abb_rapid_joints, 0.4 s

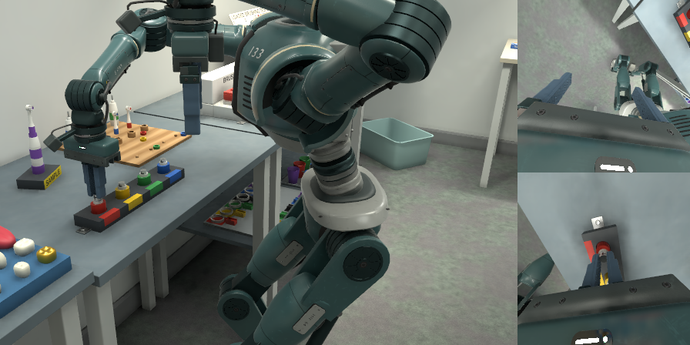R joints 100 2 -110 79 -76 73 14, 459 48 873, 0 0 -100, 86 -50 0, 13. L joints 31 122 5 126 136 -102 33, 233 345 1138, 0 0 -100, 0 -100 0, 110. Torso joints 345. Base. Camera 199 1117 1381, -7 -91 -40, -100 8 1
T_ROB_R: MoveAbsJ [99.6,2.3,-110.1,79.4,-76.4,72.7,13.5], vmax, fine, tool0;
T_ROB_R: g_MoveTo 12.8;
T_ROB_L: MoveAbsJ [31.3,121.8,4.5,125.9,135.8,-101.6,32.9], vmax, fine, tool0;
T_ROB_L: g_MoveTo 110.0;
Set_torso [345.2];
Set_base [0.0,0.0,0.0];

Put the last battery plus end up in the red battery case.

T_ROB_R: MoveAbsJ [99.0,2.1,-110.5,79.2,-77.0,72.1,13.6], vmax, fine, tool0;
T_ROB_R: g_MoveTo 23.8;
Set_base [-0.1,-0.1,0.0];
